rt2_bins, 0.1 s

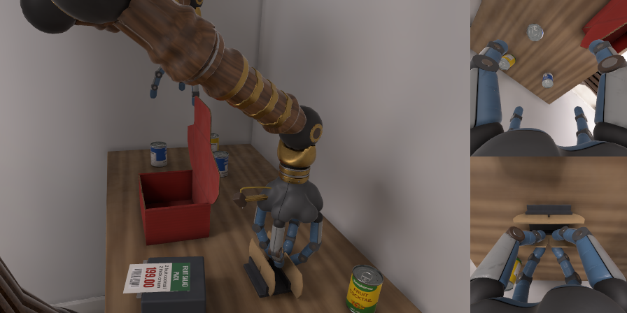R 699 -366 61, 0 0 -100, 71 71 0, 27, tips 0 -23 179, 24 0 179, 0 24 179, -24 0 179. L 605 207 284, 0 0 -100, 0 -100 0, 195, tips 0 110 179, 110 0 179, 0 -110 179, -110 0 179. Base. Camera 376 -928 532, 31 88 -37, 95 -31 6

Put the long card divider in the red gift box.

0 128 128 128 128 128 128 231 128 129 128 128 128 128 128 128 128 128 128 128 128 128 128 128 128 128 0 128 128 128 128 128 128 128 128 128 128 128 128 128 128 128
